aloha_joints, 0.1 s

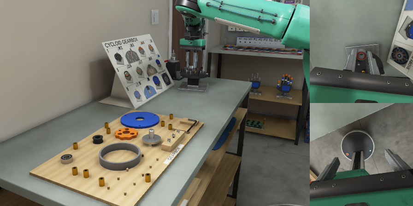R joints 142 42 -100 125 -44 89 -100, 347 -139 377, 0 1 -100, 0 -100 -1, 110. L joints 105 14 -109 81 -72 78 -22, 639 17 141, -1 0 -100, 99 10 -1, 22. Torso joints 619. Base. Camera -23 1126 403, 59 -74 -33, -78 -62 0
[1.838, 0.247, -1.910, 1.414, -1.264, 1.355, -0.380, 0.20, 2.483, 0.730, -1.743, 2.188, -0.766, 1.558, -1.746, 1.00, 0.619, 0.000, 0.000, 0.000]

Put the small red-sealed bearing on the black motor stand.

[1.817, 0.148, -1.891, 1.288, -1.256, 1.375, -0.398, 0.00, 2.484, 0.730, -1.743, 2.188, -0.765, 1.557, -1.745, 1.00, 0.619, 0.000, 0.000, 0.000]
